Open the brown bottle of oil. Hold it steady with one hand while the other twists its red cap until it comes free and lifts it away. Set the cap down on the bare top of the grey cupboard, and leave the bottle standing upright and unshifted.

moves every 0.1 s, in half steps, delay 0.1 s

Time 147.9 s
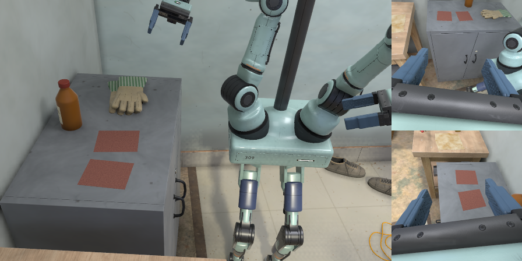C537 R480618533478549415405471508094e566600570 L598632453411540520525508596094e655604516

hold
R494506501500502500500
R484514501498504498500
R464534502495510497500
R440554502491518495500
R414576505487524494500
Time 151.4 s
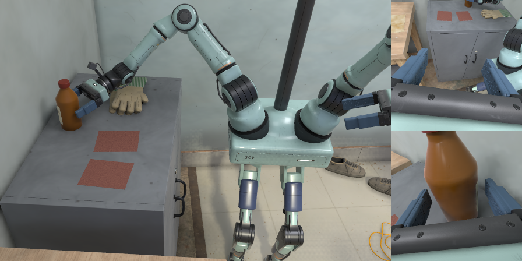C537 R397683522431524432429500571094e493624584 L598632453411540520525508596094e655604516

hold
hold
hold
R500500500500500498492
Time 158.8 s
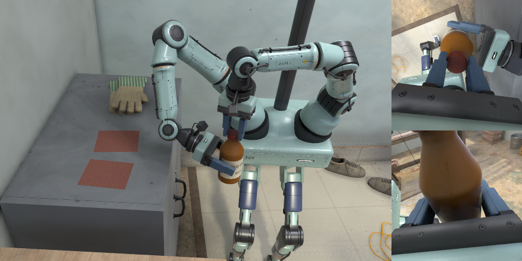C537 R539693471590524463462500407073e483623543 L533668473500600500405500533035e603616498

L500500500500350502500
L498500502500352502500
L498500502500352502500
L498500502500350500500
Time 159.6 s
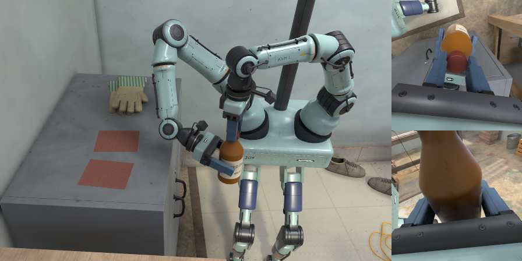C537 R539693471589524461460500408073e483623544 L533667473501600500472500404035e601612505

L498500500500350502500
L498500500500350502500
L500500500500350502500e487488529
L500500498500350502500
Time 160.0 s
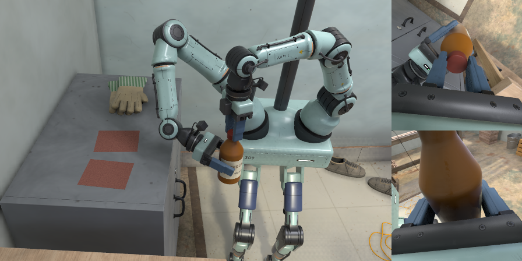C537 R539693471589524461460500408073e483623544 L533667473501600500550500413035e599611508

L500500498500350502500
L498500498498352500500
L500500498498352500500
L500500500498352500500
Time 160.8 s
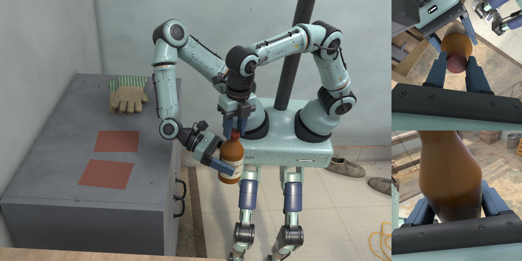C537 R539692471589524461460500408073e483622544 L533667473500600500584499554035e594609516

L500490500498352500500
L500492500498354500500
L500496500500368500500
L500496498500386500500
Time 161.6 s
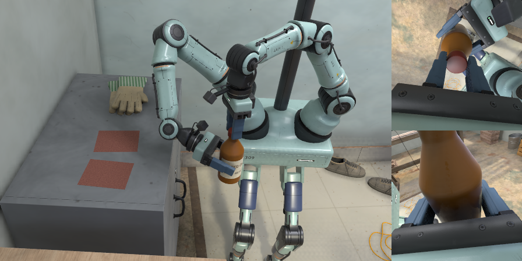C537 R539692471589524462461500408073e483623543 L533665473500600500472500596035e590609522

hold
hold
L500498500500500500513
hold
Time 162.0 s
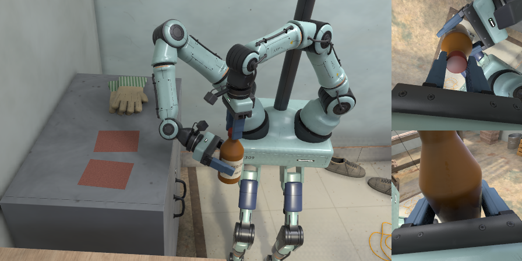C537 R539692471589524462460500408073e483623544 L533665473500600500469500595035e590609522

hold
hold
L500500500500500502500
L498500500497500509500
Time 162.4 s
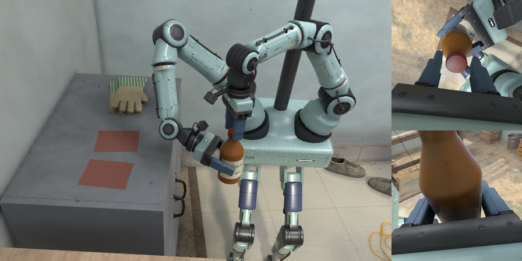C537 R539692471589524461460500408073e483623544 L533665473500600500469500595048e590609522

L498500500493500519500
L496500501488500535500
L496498499484500547500
L494496499481500556500
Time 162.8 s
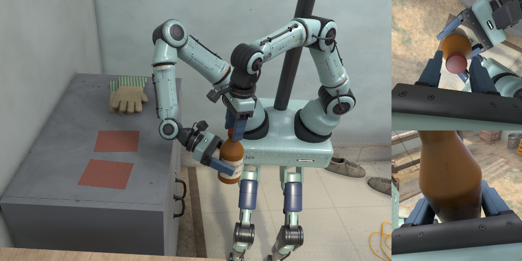C537 R539692471589524461460500408073e483623544 L532665473492600497469500595048e594606523

L494496499482500560500
L496494499480500560500
L496492499480500560500
L494490499480500562500
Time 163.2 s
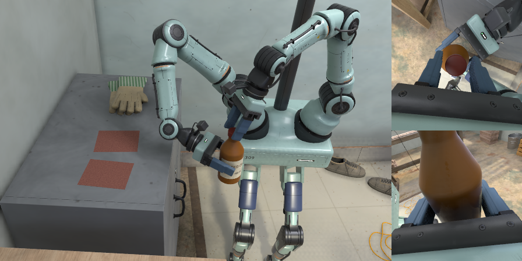C537 R539692471589524461460500408073e483623544 L531665473462592488469500595048e611599527

L494490499482500560500
L496490499484498551500
L499492496487498541500
L502494498490498526500
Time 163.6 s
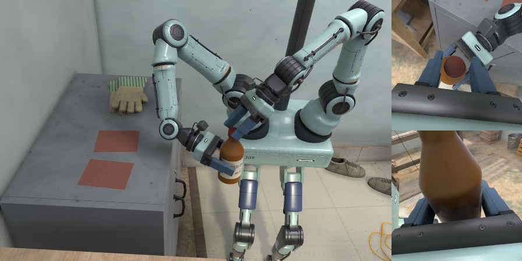C537 R539692471589524461460500408073e483623544 L530664473435573480470499595048e627597526

hold
hold
hold
hold
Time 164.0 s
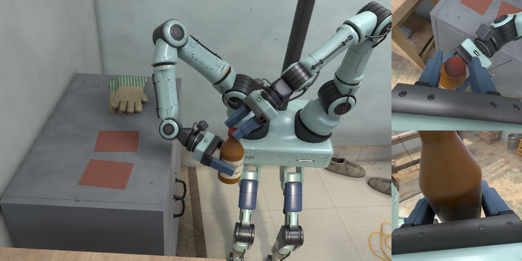C537 R539692471589524461460500408073e483623544 L531663473427564476469500595048e632597524

hold
L500500500500500500460
L500500500500500500460
L500500500500500500460
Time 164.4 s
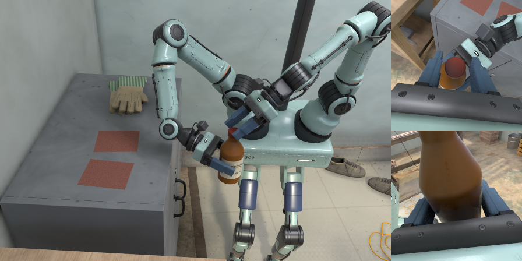C537 R539692471589524461460500408073e483623544 L531663473427564476469500595042e632597524

L500500500500500500490
L500498500500500500490
L500492500500500500490
L500484500
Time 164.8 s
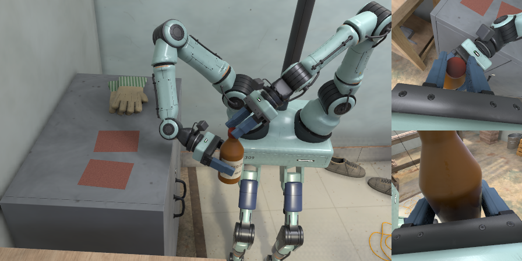C537 R539692471589524461460500408073e483623544 L531663473427564476469500595035e632597524

L500472500
L500454500
L500430500
R491502497502502502500 L500408500
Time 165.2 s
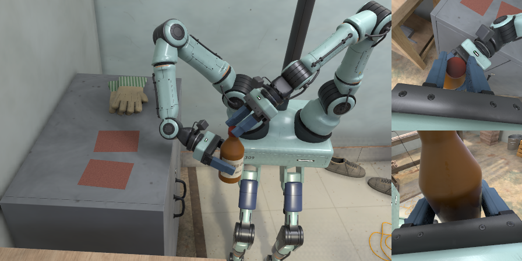C537 R539691471589523461460500408073e483622544 L531661473428565476469500595035e632597525

R486484492500506500500 L502406502
R469466483500514500500 L496406499
R447444473500526500500 L489420494
R423422465500536500500 L480448491500498500500
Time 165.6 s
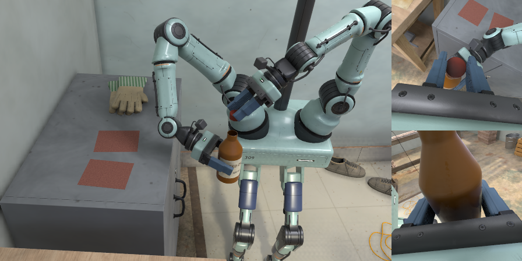C537 R537691470588524459458500409073e484621544 L530646472427564476469500595035e635596528

R400410458500544500500e578432527 L471480485
R381412457500550498500e554456545 L464504482500496500500
R365426460498554498500e532478555 L460518480500496500500
R348446467498558498500e513492555 L456524479500496500500
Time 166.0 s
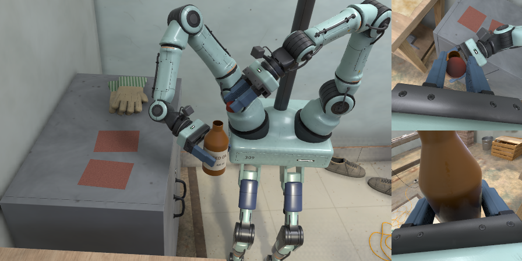C537 R523678464577525441439500421073e495610548 L527640471427564476468500595035e630596528

R337466475498562500500e506500546 L454528479500496500500
R331482486500564500500 L454528479500496500500
R325492498500564500500 L452532480500494500500
R323498512500562500500 L450532480
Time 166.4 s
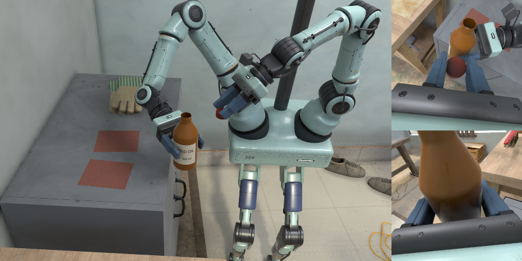C537 R499671459554524420417500444073e497610556 L520644467428565474466500594035e622597526

R324500524500562500500 L448534482500494500500
R328500538500560500500 L448536482
R330500547500560500500 L446538483498494500500
R334500561500558500500 L446540483
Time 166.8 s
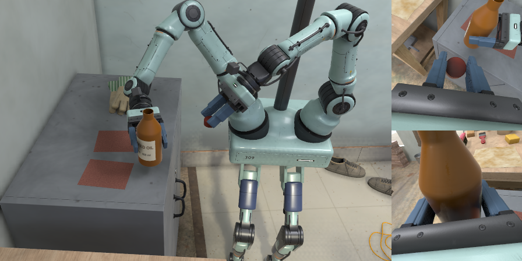C537 R471671462525524406403500475073e496611561 L511649464429565472463500593035e613599524

R336500571500558500500 L443542485500494502500
R341500580500558500500 L441544486500494502500
R347498589500556500500e501510532 L441548486500494500500
R354498598500556500500e503508530 L437550486500494500500
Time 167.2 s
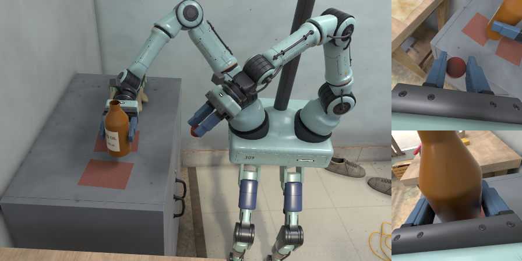C537 R445671472494524403400500506073e496613567 L503656462430564470461500592035e603602522

R360498607500554500500e503508530 L435554489500494500500
R368500616500554500500e503510532 L433558489
R373500623500552500500e504512534 L431564489500494500500
R381500632500552500500e504512534 L428568492500494500500
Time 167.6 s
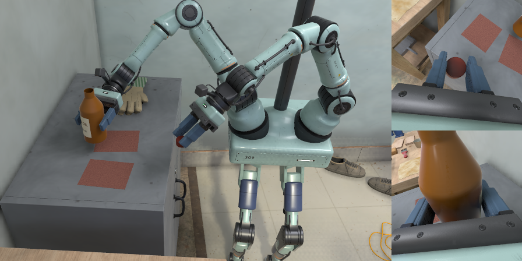C537 R422671488466524409406500535073e496614572 L492664460431565468458500591035e592608521

R386500637500552500500e504512534 L424572495498494500500
R399506631500548500500e500516535 L424574497498494502500
R412518614500542500500e491524532 L426580496500494502500e420572508
R431534585500532500500e481532530 L437582499500494502500e428572506
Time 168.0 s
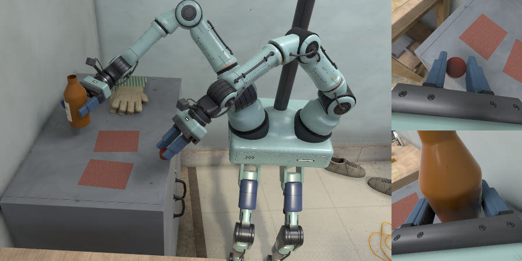C537 R404672508442525422420500560073e497616577 L481675459432565465455500589035e580617520

R450548551500522500500e472540525 L451584500e442564504
R466554524e469542520 L470580501e462548494
R481550505 L486570498500498500500e478534488
R491540497500502500500 L494552499
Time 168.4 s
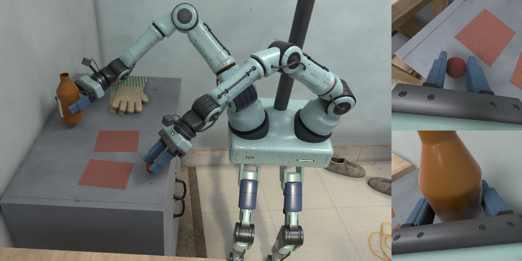C537 R394678519432524431429500571073e493622582 L472688458433564464453500588035e570627521

R497526496 L498534500
R500516498 L500520500
hold
hold
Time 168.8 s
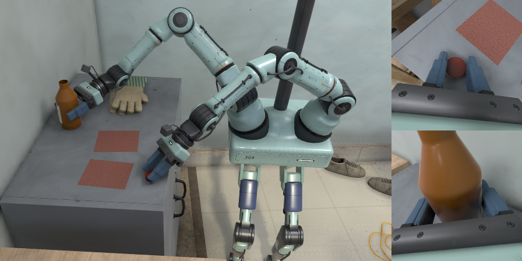C537 R393683519431524432430500571073e490626583 L471695458433564463452500588035e569630519

hold
hold
L500504500
R500502500500500500521 L502506500500500500525
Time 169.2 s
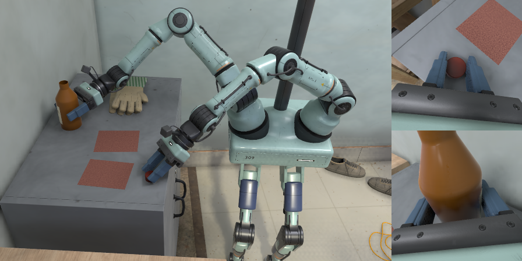C537 R393684519431524432430500571073e490626583 L471696458433564463452500588035e569630519

hold
hold
hold
R500500502 L500498502
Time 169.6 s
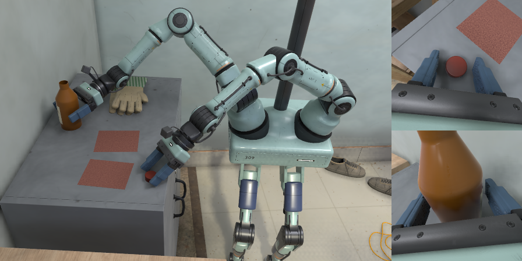C537 R393684519431524432430500571094e490626583 L471696458433564463452500588060e569631518

R508496509 L507490505
R517492517 L518478511
R536482534 L536458520
R553474548 L549438528
R566466564504500497500 L556422531
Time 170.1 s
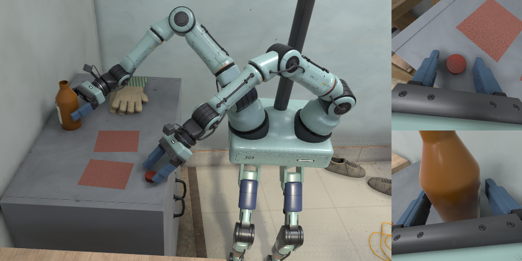C537 R395683521431524432430500571094e492624584 L474694460433564463452500588060e571627520

R573460573507500493500 L553414527
R576456576514500485500e590414454 L538424522
R575456572521500478500e586410422 L524438512
R563466558523500478500e568422411 L511462506
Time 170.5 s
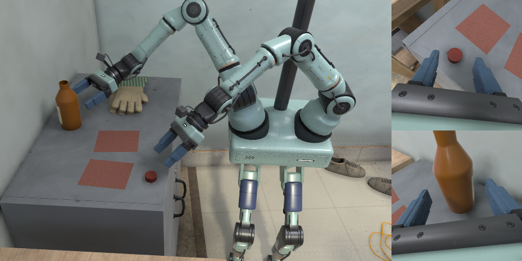C537 R406677532431528433430500571094e504614583 L482681464433564463452500588060e579616525

R548476543519500479500
R528488524512498486500
hold
R505498505
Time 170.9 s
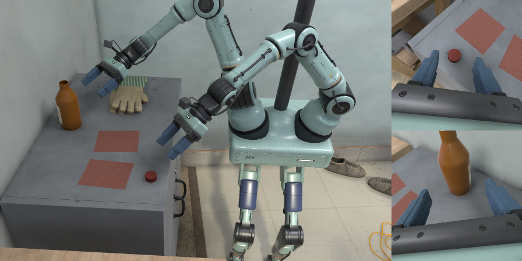C537 R415672540435542437430500572094e514604571 L483676465433564463452500588060e581614527

hold
hold
hold
hold
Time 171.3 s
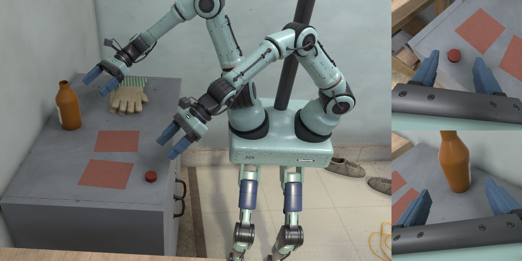C537 R415672541436544437430500571094e514603570 L483676465433564463452500588060e581614527

hold
hold
hold
hold
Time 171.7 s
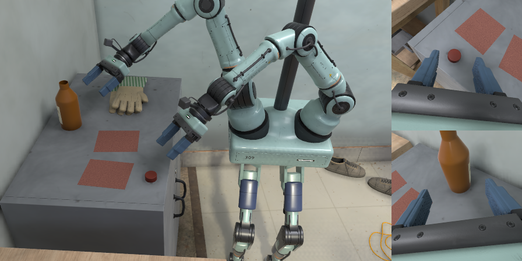C537 R415672541436544437430500571094e514603570 L483676465433564463452500588060e581614527

hold
hold
hold
hold
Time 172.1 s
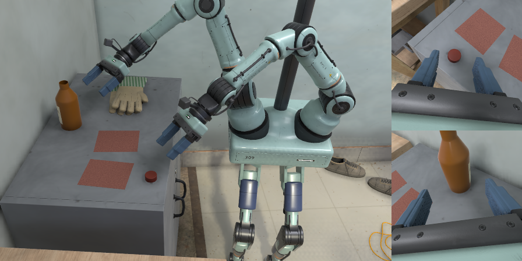C537 R415672541436544437430500571094e514603570 L483676465433564463452500588060e581614527

done
